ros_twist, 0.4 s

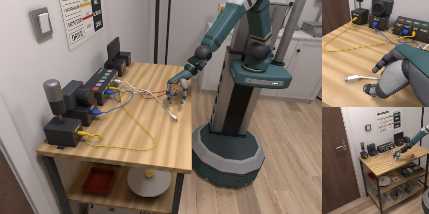R 481 -423 60, 55 9 -83, 4 -100 -7, 19, tips 15 23 124, 15 70 125, 6 44 75. Base. Camera 1243 -420 525, -83 -7 -55, -12 99 5

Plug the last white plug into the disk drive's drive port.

twist: {linear: {x: 0.042, y: 0.049, z: -0.007}, angular: {x: -0.17, y: 0.19, z: 0.35}}
gripper: {position: 0.018}
thumb: {thumb_x: 0.000, thumb_y: 0.000, thumb_z: 0.000}
index: {index_x: 0.000, index_y: 0.000, index_z: 0.000}
middle: {middle_x: 0.000, middle_y: 0.000, middle_z: 0.000}
cmd_vel: {linear: {x: 0.000, y: 0.000}, angular: {z: 0.000}}
